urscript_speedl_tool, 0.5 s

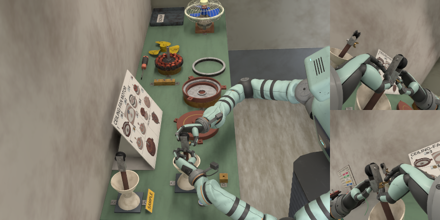R -5 1031 1169, -19 21 -96, -93 -34 12, 10, tips 13 23 92, 14 55 92, 5 37 63. L -10 1032 1142, 9 0 100, 97 24 -9, 3, tips 17 -28 90, 15 -48 92, 5 -37 53. Base. Camera 1224, -5 60 80, 100 8 0

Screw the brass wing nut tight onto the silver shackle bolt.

speedl(in_tool([0.001, 0.003, 0.000, 0.01, 0.00, 0.44]), a=5) # right
rq_move(255) # right
set_thumb([0.000, 0.000, 0.000]) # right
set_index([0.002, -0.002, -0.001]) # right
set_middle([0.000, 0.000, 0.000]) # right
speedl(in_tool([0.000, 0.000, 0.001, 0.00, 0.00, 0.00]), a=5) # left
rq_move(255) # left
set_thumb([0.000, 0.000, 0.000]) # left
set_index([0.000, 0.000, 0.000]) # left
set_middle([0.000, 0.000, 0.000]) # left
set_base([0.000, 0.000, 0.000])
